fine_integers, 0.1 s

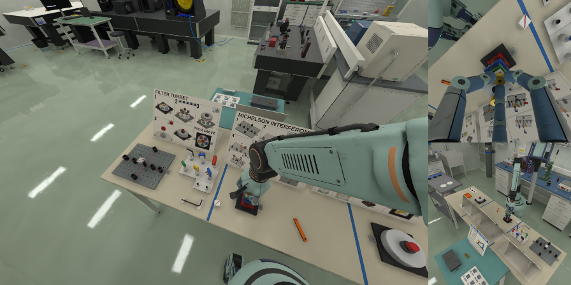R 264 173 164, 0 0 -100, 92 39 0, 17, tips 0 -16 146, 15 8 147, -14 9 146. Base. Camera 41 235 699, 59 20 -78, 33 -95 0
26429,17252,16377,17286,26221,-34,1677,0,-1598,14626,1463,801,14651,-1399,875,14623,0,0,0

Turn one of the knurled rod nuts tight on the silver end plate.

26429,17232,16383,23153,21199,31,193,0,-734,14218,291,227,14037,-348,145,14048,1,11,1
